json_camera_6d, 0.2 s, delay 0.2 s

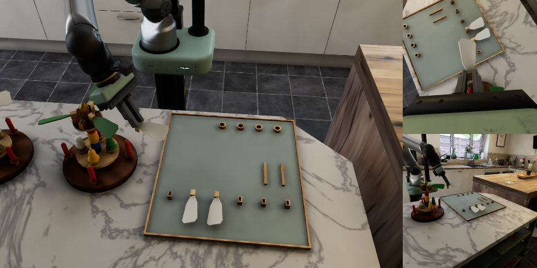R -165 -34 898, 44 77 47, -45 64 -62, 11. Base. Camera 1699, 0 -70 -72
{"arm": {"position": [-0.165, -0.034, 0.898], "rotation": [0.778, -0.056, -0.626, -0.453, 0.641, -0.620], "gripper": 0.011}, "base": [0.000, 0.000, 0.000]}

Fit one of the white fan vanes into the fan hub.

{"arm": {"position": [-0.205, -0.066, 0.897], "rotation": [0.858, -0.232, -0.459, -0.171, 0.713, -0.680], "gripper": 0.000}, "base": [0.000, 0.000, 0.000]}
